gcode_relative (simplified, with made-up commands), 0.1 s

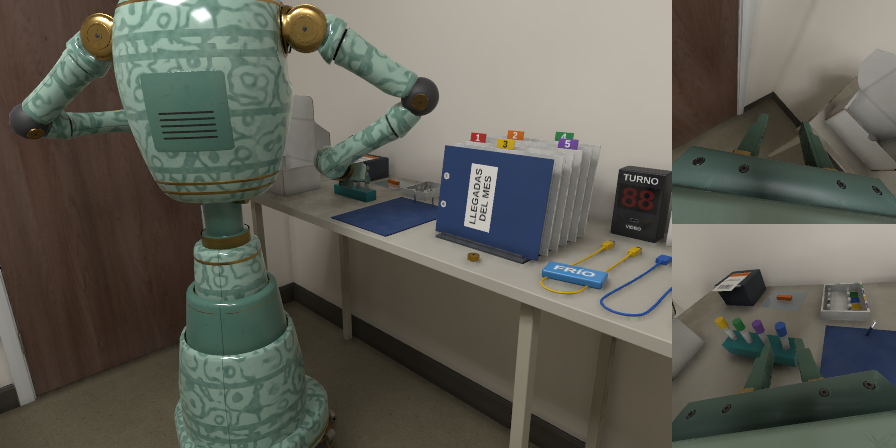R 280 -352 78, 82 -37 -44, -41 -91 1, 30. L 438 265 164, 78 -24 -58, -18 -97 17, 45. Base. Camera -1213 -380 437, 95 7 -32, 6 -100 -5

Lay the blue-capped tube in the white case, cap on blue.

T1 G91 G1 X2.9 Y-1.1 Z-3.0
